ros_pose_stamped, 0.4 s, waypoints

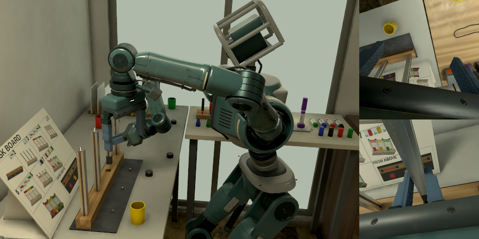R 532 -47 162, 87 -24 -42, -27 -96 0, 20. L 497 355 360, 0 0 -100, 70 71 0, 110. Base. Camera 538 1233 763, -19 -91 -37, -98 19 3
right_pose: {position: {x: 0.5322, y: -0.0473, z: 0.1624}, orientation: {x: 0.835, y: -0.113, z: 0.534, w: 0.072}}
right_gripper: {position: 0.0196}
left_pose: {position: {x: 0.4969, y: 0.3552, z: 0.3595}, orientation: {x: 0.381, y: 0.925, z: -0.001, w: 0.002}}
left_gripper: {position: 0.1100}
base: {forward: 0.0000, left: 0.0000, turn_left: 0.000}

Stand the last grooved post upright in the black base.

right_pose: {position: {x: 0.5383, y: -0.0453, z: 0.1454}, orientation: {x: 0.835, y: -0.114, z: 0.533, w: 0.073}}
right_gripper: {position: 0.0003}
left_pose: {position: {x: 0.4965, y: 0.3546, z: 0.3602}, orientation: {x: 0.381, y: 0.925, z: -0.001, w: 0.002}}
base: {forward: -0.0001, left: 0.0000, turn_left: 0.000}
